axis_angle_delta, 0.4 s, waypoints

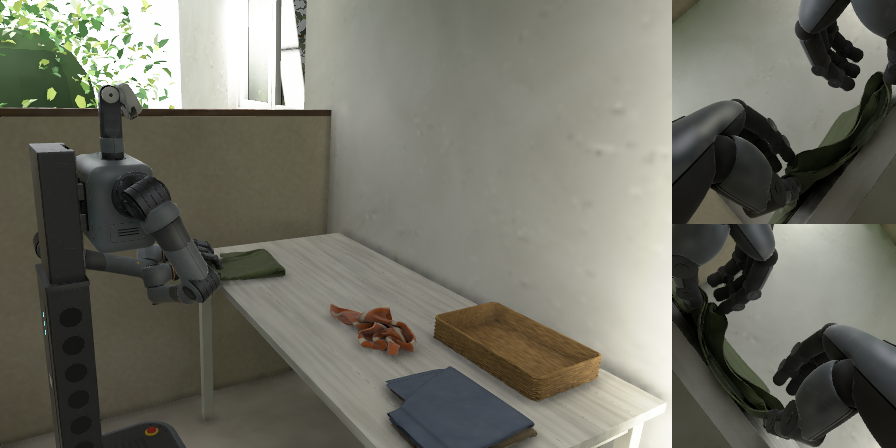R 392 99 840, 82 -17 -55, 58 24 78, 26, tips 17 25 124, 25 68 125, 6 68 125, -14 68 121. L 419 231 842, 82 -13 -55, -47 39 -79, 16, tips 17 -34 123, 25 -67 124, 6 -66 124, -14 -63 121. Base. Camera -316 -1658 1548, 56 79 -27, 82 -57 4

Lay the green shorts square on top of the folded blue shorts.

right position: -3.5 0.5 0.5; rotation: 0.22 0.97 -0.03 1.1; gripper: 2.6; thumb: 0.0 0.0 0.0; index: 0.0 0.0 0.0; middle: 0.0 0.0 0.0; ring: 0.0 0.0 0.0
left position: -3.1 1.5 0.5; rotation: 0.40 0.92 -0.02 1.5; gripper: 2.6; thumb: 0.0 0.9 0.1; index: 0.0 -0.1 0.1; middle: 0.0 -0.2 0.1; ring: 0.0 -0.5 0.0
base: 0.0 0.0 0.0
